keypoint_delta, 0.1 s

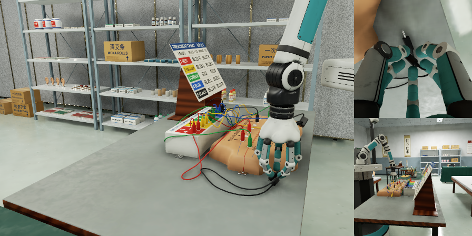R 263 346 703, 0 100 0, -36 0 -93, 25, tips 0 -21 147, 19 -6 146, 12 16 146, -12 17 147, -20 -7 147. Base. Camera 395, 0 27 96, 100 1 0

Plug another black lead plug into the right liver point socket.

R500500500502500505499500496t500500500i500500500m500500500r499501500l500500500 B500500500
